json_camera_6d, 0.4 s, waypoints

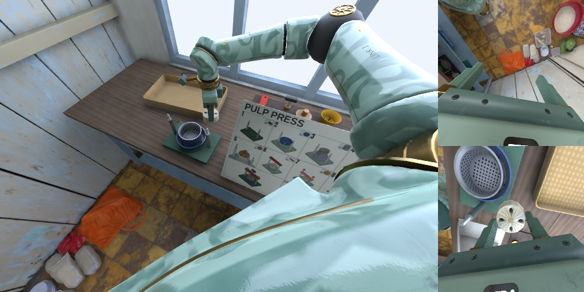R -33 -134 578, 1 54 84, -10 -84 54, 58. L -599 224 127, 0 53 85, -88 40 -25, 110. Base. Head -28 58. Camera 556, 0 -53 -85
{"right": {"position": [-0.033, -0.134, 0.578], "rotation": [-0.995, 0.087, -0.049, -0.100, -0.839, 0.535], "gripper": 0.058}, "left": {"position": [-0.599, 0.224, 0.127], "rotation": [0.471, 0.747, -0.469, -0.882, 0.399, -0.250], "gripper": 0.110}, "base": [0.000, 0.000, 0.000], "head": [-0.490, 1.012]}

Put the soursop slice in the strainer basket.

{"right": {"position": [-0.110, -0.096, 0.551], "rotation": [-0.996, 0.080, -0.044, -0.091, -0.839, 0.536], "gripper": 0.057}, "left": {"position": [-0.598, 0.224, 0.127], "rotation": [0.471, 0.747, -0.469, -0.882, 0.399, -0.249], "gripper": 0.110}, "base": [0.000, 0.000, 0.000], "head": [-0.487, 1.012]}
